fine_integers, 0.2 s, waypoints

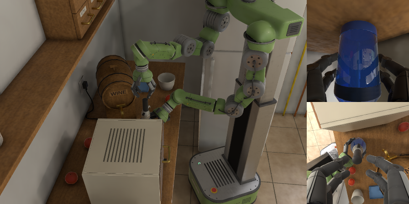R 578 41 337, 0 0 -100, 87 -50 0, 36, tips 19 -26 146, 18 26 147, -18 26 147, -18 -26 146. L 581 42 84, 83 23 -51, -26 96 0, 79, tips 19 48 147, 18 -47 146, -18 -46 146, -18 46 147. Base. Camera 849 1197 1286, -20 -74 -65, -95 30 -4
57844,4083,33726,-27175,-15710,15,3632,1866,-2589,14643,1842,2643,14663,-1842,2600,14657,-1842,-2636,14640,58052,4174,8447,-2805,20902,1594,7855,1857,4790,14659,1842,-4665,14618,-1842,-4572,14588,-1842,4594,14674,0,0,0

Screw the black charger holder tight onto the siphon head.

57966,3328,33850,-27175,-15708,20,3628,1841,-2658,14728,1842,2647,14610,-1842,2541,14670,-1842,-2662,14703,58009,4173,8383,-2769,20850,1580,6453,1857,4190,14659,1842,-3765,14618,-1842,-3672,14588,-1842,3594,14674,14,-4,0
